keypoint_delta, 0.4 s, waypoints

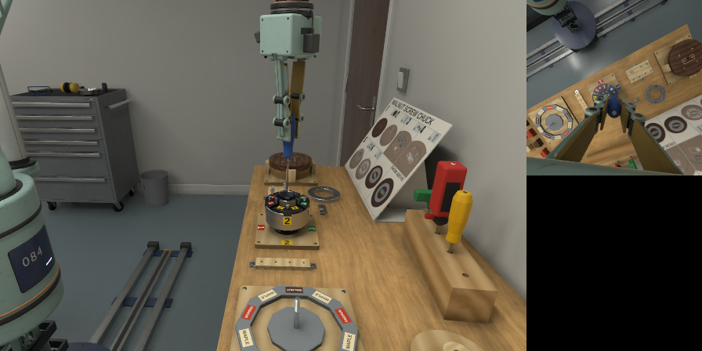R 60 188 753, 0 100 0, 62 0 79, 25. Camera 432, 0 38 93, 100 0 0

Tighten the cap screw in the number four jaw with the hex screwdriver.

R500506500519500518481500482
